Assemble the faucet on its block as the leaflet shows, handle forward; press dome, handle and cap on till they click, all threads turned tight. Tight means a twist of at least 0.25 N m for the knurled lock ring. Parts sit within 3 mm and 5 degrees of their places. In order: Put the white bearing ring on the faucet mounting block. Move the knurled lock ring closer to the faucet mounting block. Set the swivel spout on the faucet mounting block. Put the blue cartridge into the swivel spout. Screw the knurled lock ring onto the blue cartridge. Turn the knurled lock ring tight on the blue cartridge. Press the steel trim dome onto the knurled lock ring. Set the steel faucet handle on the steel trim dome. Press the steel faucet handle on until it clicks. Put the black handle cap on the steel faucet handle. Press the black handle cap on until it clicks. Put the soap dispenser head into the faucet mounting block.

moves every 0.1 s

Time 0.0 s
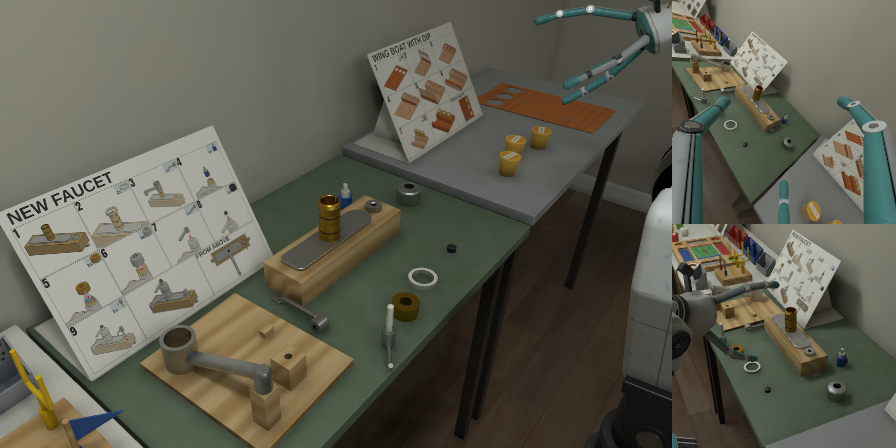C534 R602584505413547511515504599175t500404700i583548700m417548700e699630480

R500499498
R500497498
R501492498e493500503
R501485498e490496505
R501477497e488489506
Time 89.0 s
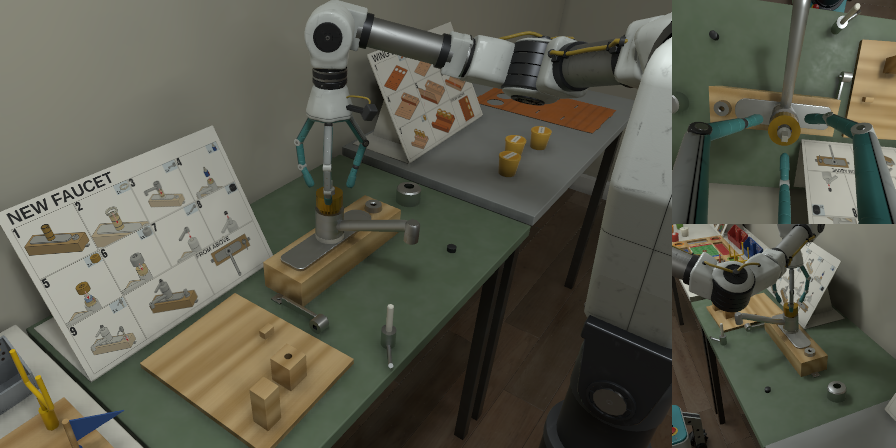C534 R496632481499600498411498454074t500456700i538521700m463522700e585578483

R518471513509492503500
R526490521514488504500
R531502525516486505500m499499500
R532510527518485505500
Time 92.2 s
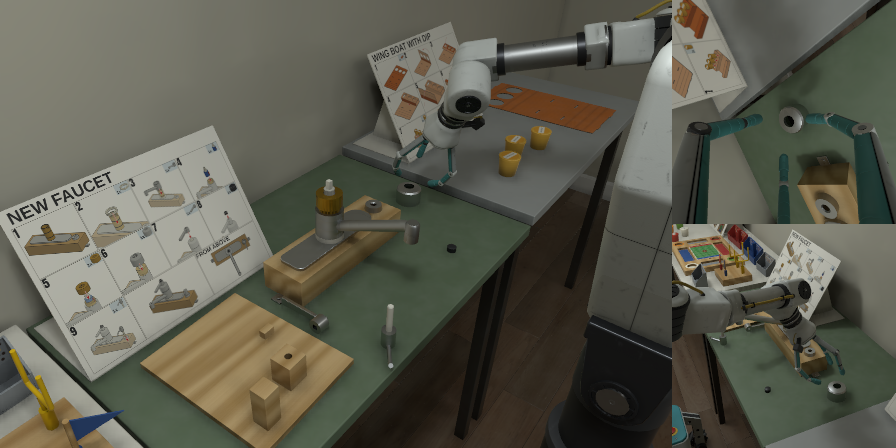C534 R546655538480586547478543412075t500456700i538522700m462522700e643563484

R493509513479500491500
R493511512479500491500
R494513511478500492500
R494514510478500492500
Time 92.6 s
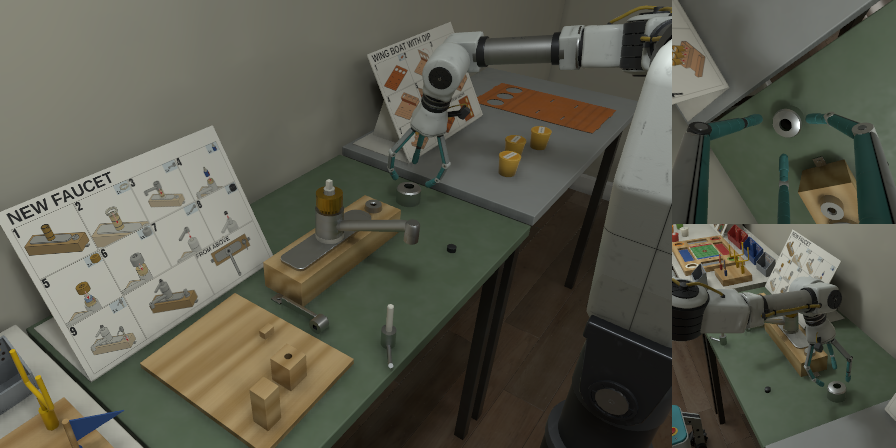C534 R545659541488595528481526405075t500456700i538522700m462522700e631568487

R495515509478500492500
R495516507480499492500
R496522504485499494500
R498527500
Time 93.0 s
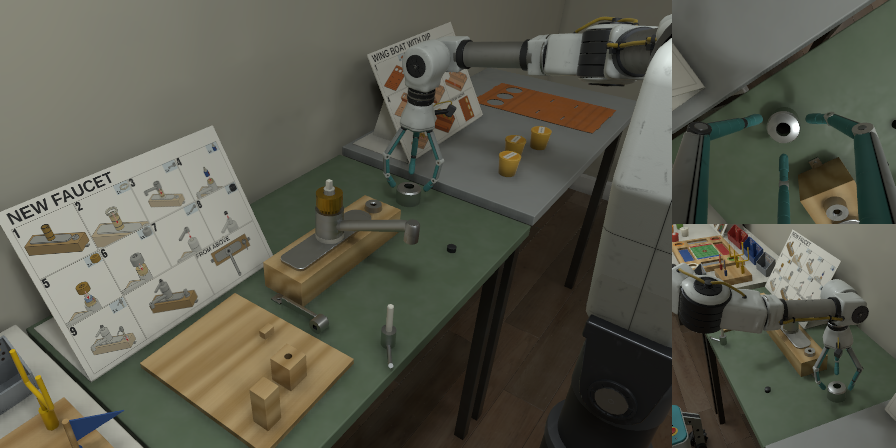C534 R543665543498600503483502401075t500456700i538522700m462522700e615572488

R500525499497500498500
R501518498
hold
hold
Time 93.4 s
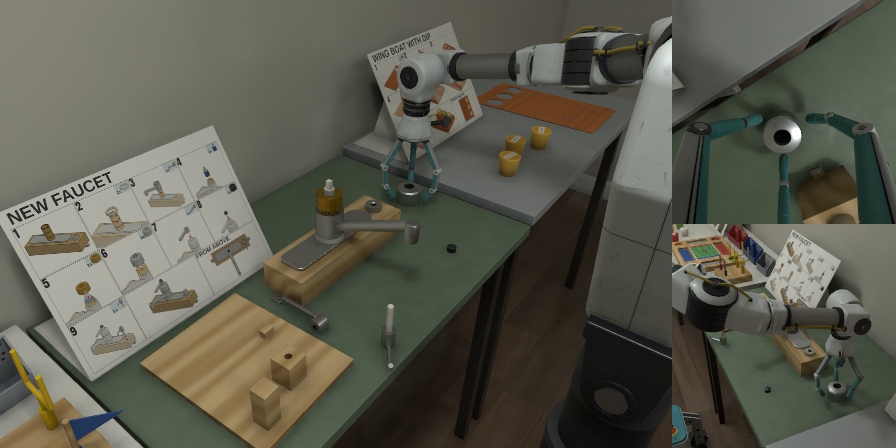C534 R543672543500600499483499401075t500456700i538522700m462522700e610575487

R500500499
hold
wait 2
Rt500503500i497499500m503499500
R500499498t500509500i492496500m508496500
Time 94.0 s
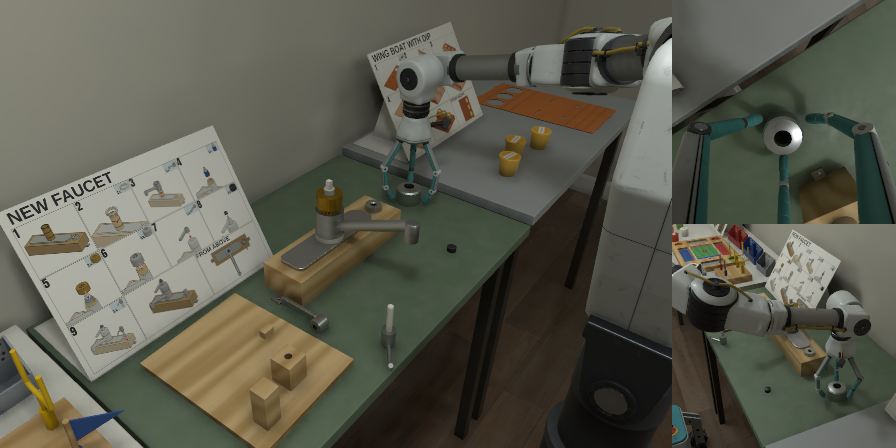C534 R543673543500600500483500401074t500457700i538522700m462521700e610576487

R500500499t500512500i489494500m510494500
Rt500511498i486492497m514492497
Rt500525493i469482490m531482490
Rt500535488i457475482m544474481
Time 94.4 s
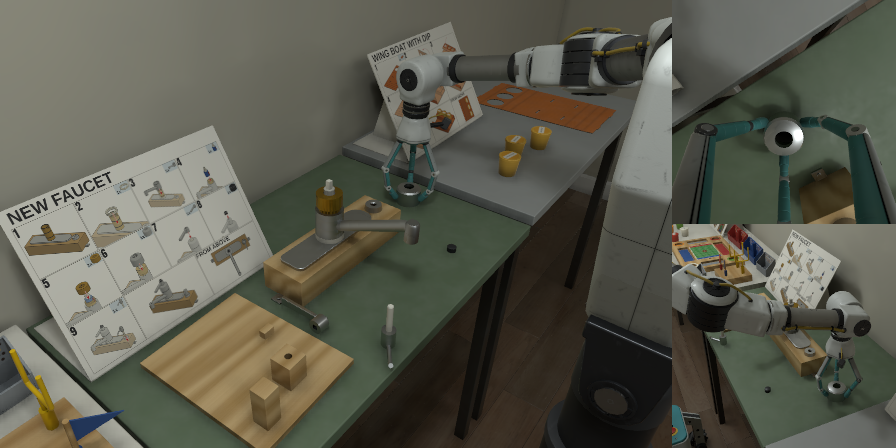C534 R543673543500600500483500401053t500467699i528517699m471517699e609576487

Ri459476483
Rt500531490i460476483m541474482
Rt500530491i461476484m540474484
hold
R500496498
R499484498t500529492i462477485m539474484
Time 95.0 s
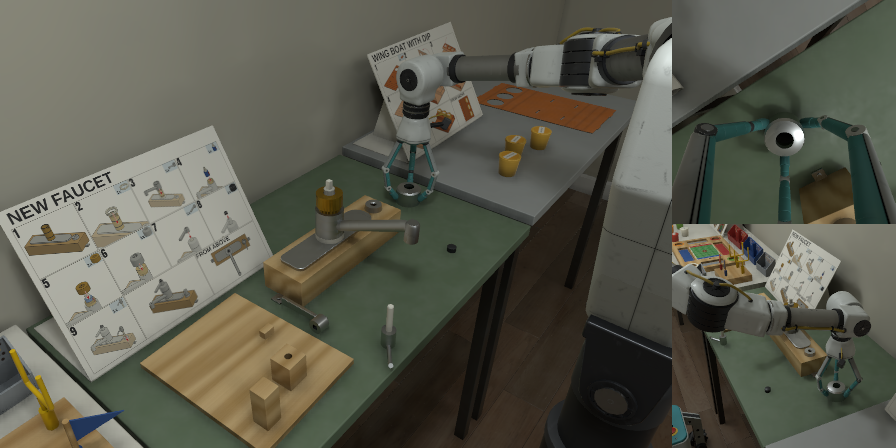C534 R543673543500600500483500401052t500469698i528517699m471518699e609576487

R498469496
R491454487
R483447475
R473446464
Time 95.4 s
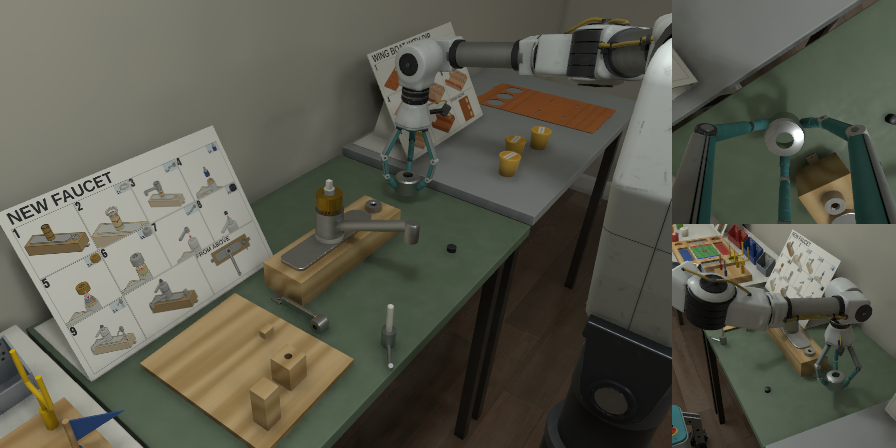C534 R541662540500600500483500401052t500469698i528517699m471518699e613572488

R468447458e499483505
R465451453
R464453451t500528492i463478485
R463455450
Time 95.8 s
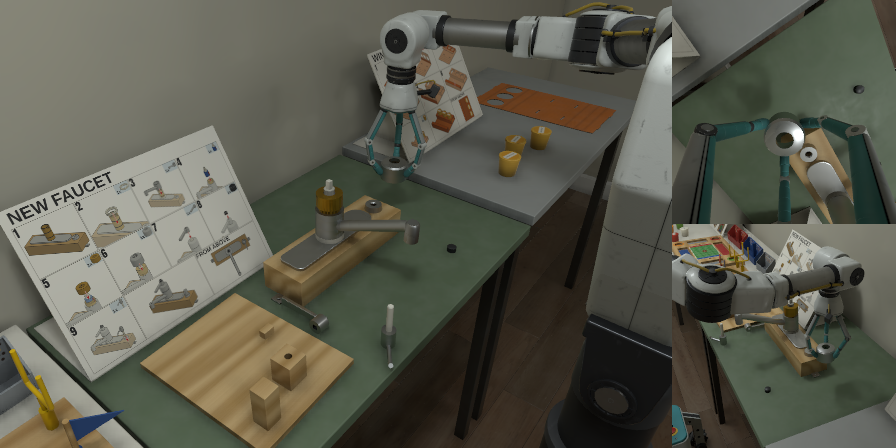C534 R532649529500600501483501401052t500469698i528517699m471518699e612567490

R462457449
R461458448i462477485
R460460447
R460461447
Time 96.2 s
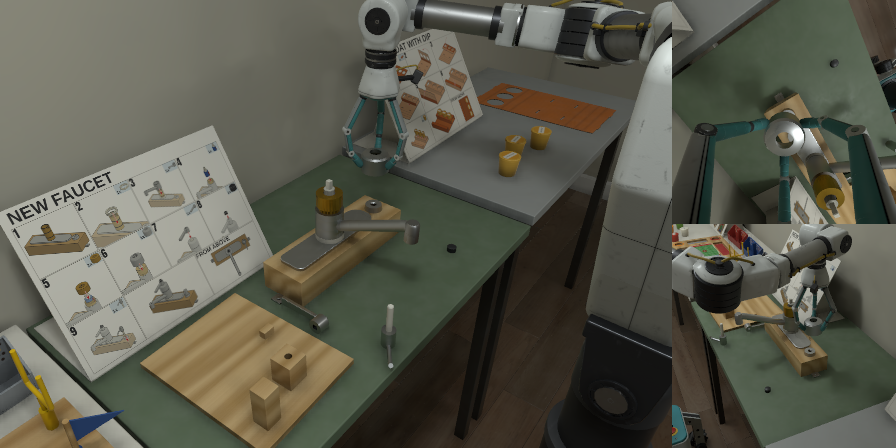C534 R518634511500600500483500401052t500469698i527517699m471517699e606564490

R459463446
R459466445
R459469445
R461478448
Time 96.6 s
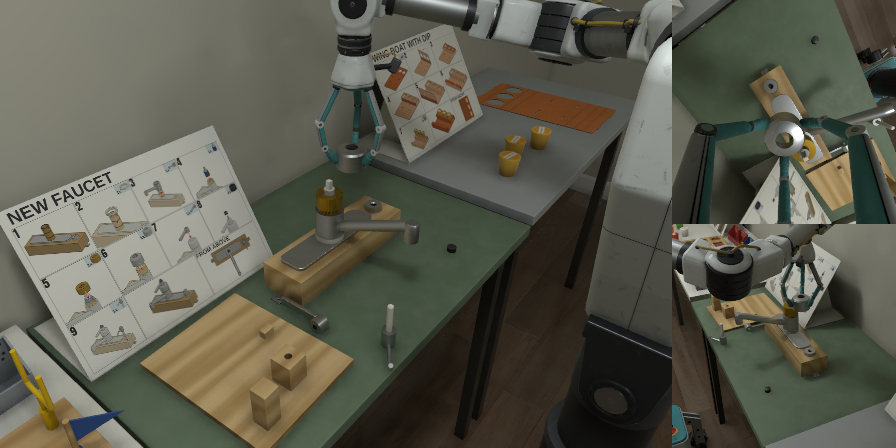C534 R507624496500600500483500401052t500469698i527517699m471517699e594563490

R465487453
R475498466
R486504480
R494505491
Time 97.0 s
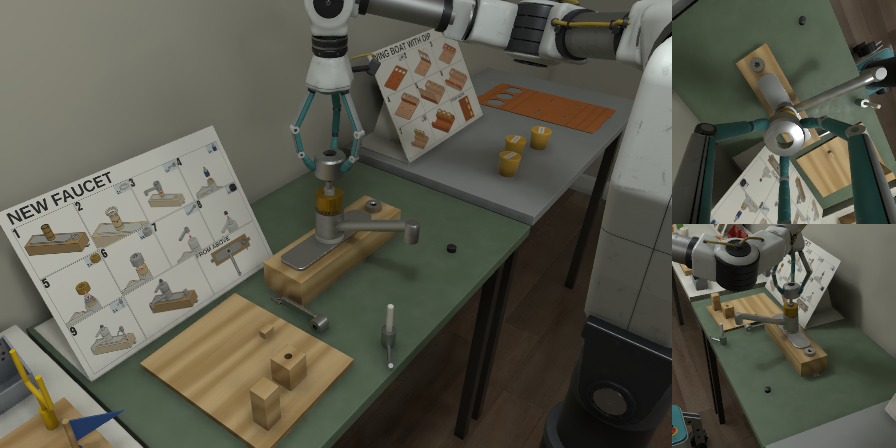C534 R496621482500600500483500401052t500469698i527517699m471517699e584563487

R499504497
hold
hold
hold
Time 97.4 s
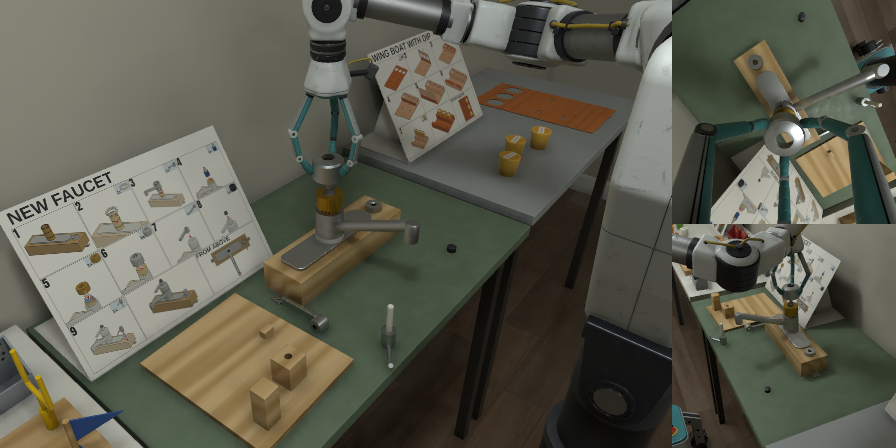C534 R496622481500600500483500401052t500469698i527517699m471517699e584564487

hold
R501506498499500501500
R501513498
R502518499
R502519499499500501500
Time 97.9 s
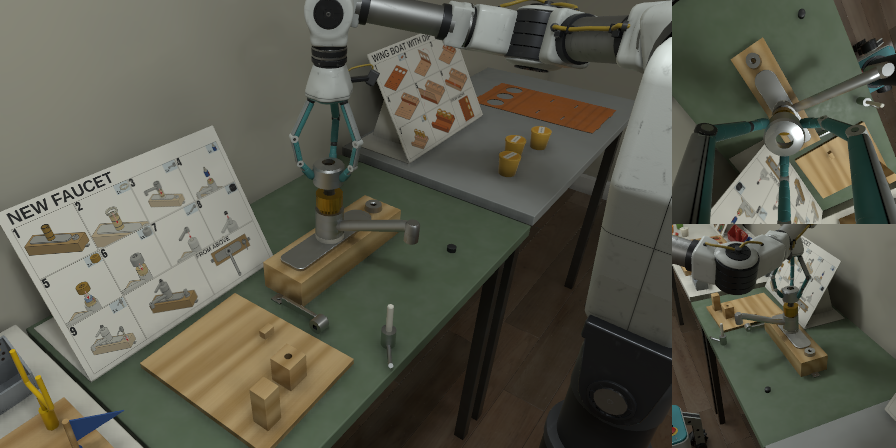C534 R496625481499600499483499401052t500469698i527517699m471517699e585565487

R501517499
R501514498
R500511498
R500509498
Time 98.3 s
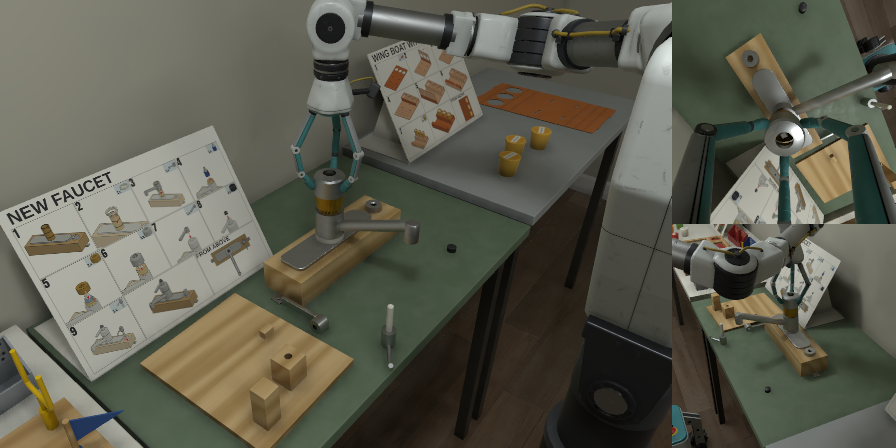C534 R496631481498600498483498401052t500469698i527517699m471517699e586568487

R500509498
R500509499
R500509499i463478485m538474483
R500510499
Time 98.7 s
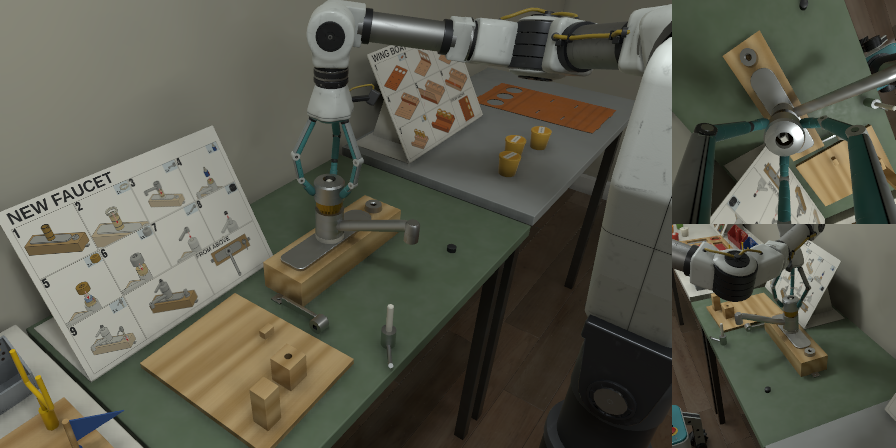C534 R496634481498600498483498401052t500469698i527517699m471517699e586569486

R500510498
R500510498i462477485m540474483
R500507498
R500505498
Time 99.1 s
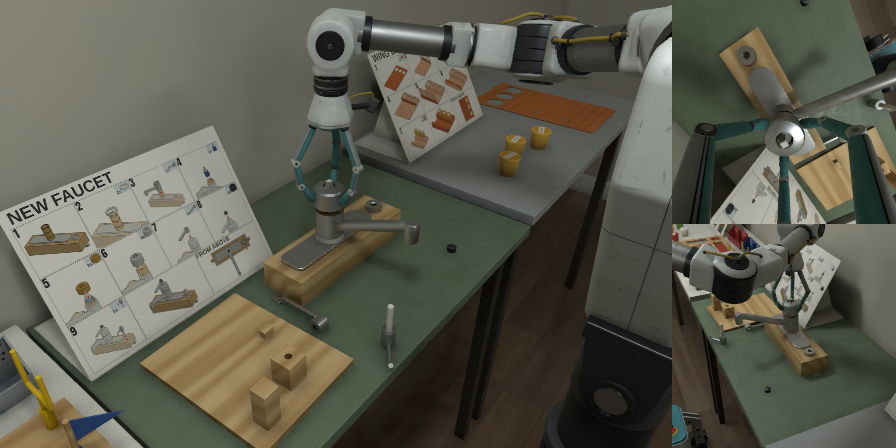C534 R496638481498600498483498401052t500468698i527517699m471517699e586571486

hold
Ri463477485m538475484
hold
Rm539474483
hold
R500499499
hold
R500501499
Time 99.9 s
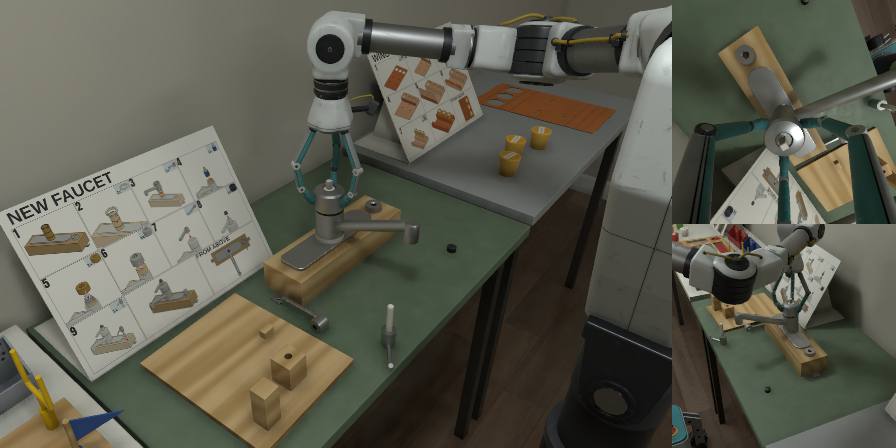C534 R496639481498600498483498401052t500468698i527517699m471517699e586571486

R500503498
R500506498
R500507498
R500509499i462477484m540474482
